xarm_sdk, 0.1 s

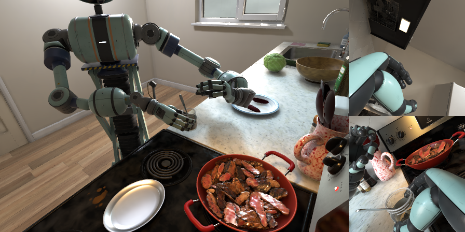R 466 347 87, -18 86 -48, 97 22 3, 53, tips 16 12 125, 21 80 125, 4 80 125, -13 78 121. L 491 386 216, -8 -100 -4, -71 8 -70, 31, tips 15 -24 124, 23 -70 125, 6 -70 125, -10 -40 66. Camera 1143 236 518, -85 7 -52, 11 99 -6
right.set_servo_cartesian([465.9, 346.9, 86.9, 175.8, -61.5, 106.5])
right.set_gripper_position(471)
right.move_thumb(15.8, 11.8, 124.5)
right.move_index(20.7, 79.9, 125.4)
right.move_middle(3.7, 80.0, 125.0)
right.move_ring(-12.6, 78.0, 121.3)
left.set_servo_cartesian([491.4, 385.6, 215.8, -93.4, -45.3, 177.9])
left.set_gripper_position(277)
left.move_thumb(15.2, -23.8, 123.9)
left.move_index(23.4, -70.1, 125.4)
left.move_middle(6.0, -70.2, 125.3)
left.move_ring(-10.1, -40.3, 66.4)

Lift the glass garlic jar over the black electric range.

right.set_servo_cartesian([485.0, 322.4, 109.3, 171.6, -61.5, 102.7])
right.set_gripper_position(340)
right.move_thumb(16.7, 41.5, 118.5)
right.move_index(20.3, 62.4, 122.5)
right.move_middle(4.1, 69.6, 123.0)
right.move_ring(-12.3, 74.4, 120.7)
left.set_servo_cartesian([492.4, 377.3, 218.6, -90.7, -43.7, 175.4])
left.set_gripper_position(281)
left.move_thumb(14.5, -22.9, 124.4)
left.move_index(23.3, -70.2, 125.4)
left.move_middle(6.0, -70.4, 125.3)
left.move_ring(-10.0, -40.3, 66.5)
